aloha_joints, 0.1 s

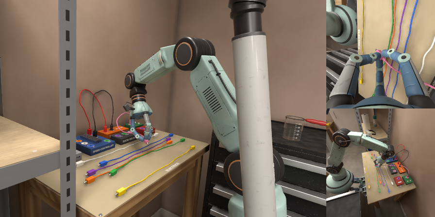R joints 16 21 83 9 96 8, 390 -80 71, -47 25 -85, 76 -38 -53, 6, tips 0 -7 143, 12 3 146, -12 4 145. Torso joints 127. Base. Camera -112 595 356, 53 -83 -19, -83 -55 8
[0.279, 0.372, 1.457, 0.160, 1.667, 0.148, 0.04, 0.000, -0.007, 0.143, 0.012, 0.003, 0.146, -0.012, 0.004, 0.145, 0.127, 0.000, 0.000, 0.000]

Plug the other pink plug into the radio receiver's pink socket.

[0.283, 0.281, 1.501, 0.089, 1.492, 0.072, 0.00, 0.000, 0.000, 0.138, -0.007, -0.004, 0.134, 0.006, -0.003, 0.134, 0.127, 0.000, 0.000, 0.000]
